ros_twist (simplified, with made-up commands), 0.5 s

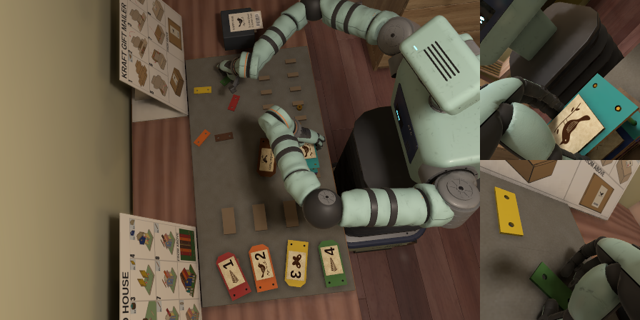R 578 -348 10, 1 -1 -100, 61 -79 2, 19, tips 13 17 90, 14 61 91, 5 36 62. L 362 -29 81, -2 2 -100, 100 1 -2, 56, tips 12 -4 104, 17 -72 105, 4 -73 105. Base. Camera 561 431 1248, 1 -36 -93, -99 11 -5

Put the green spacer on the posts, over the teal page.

right_twist: {linear: {x: 0.000, y: 0.000, z: 0.000}, angular: {x: 0.00, y: 0.00, z: 0.00}}
right_gripper: {position: 0.012}
right_thumb: {thumb_x: 0.002, thumb_y: 0.011, thumb_z: 0.001}
right_index: {index_x: 0.003, index_y: -0.009, index_z: 0.000}
right_middle: {middle_x: 0.000, middle_y: 0.000, middle_z: 0.000}
left_twist: {linear: {x: -0.001, y: 0.000, z: -0.029}, angular: {x: -0.04, y: 0.00, z: 0.00}}
left_gripper: {position: 0.042}
left_thumb: {thumb_x: 0.000, thumb_y: 0.000, thumb_z: 0.000}
left_index: {index_x: 0.000, index_y: 0.000, index_z: 0.000}
left_middle: {middle_x: 0.000, middle_y: 0.000, middle_z: 0.000}
cmd_vel: {linear: {x: 0.000, y: 0.000}, angular: {z: 0.000}}
